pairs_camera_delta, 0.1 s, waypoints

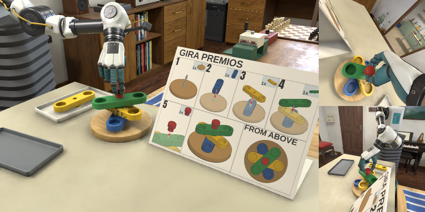R -124 -58 1029, 0 90 44, 0 44 -90, 30, tips 16 25 124, 24 69 125, 6 70 125, -10 40 63, -21 39 57. Base. Camera 544, 0 -90 -44

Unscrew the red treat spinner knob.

position x=+0 y=+0 z=+0 rotation rx=+0.0 ry=-11.7 rz=-5.7 grip=-15 thumb thumb_x=+1 thumb_y=+19 thumb_z=-5 index index_x=-2 index_y=-10 index_z=-2 middle middle_x=+0 middle_y=-10 middle_z=-3 ring ring_x=+0 ring_y=+0 ring_z=-3 little little_x=+1 little_y=+0 little_z=-2 | base forward=+0 left=+0 turn_left=+0.0
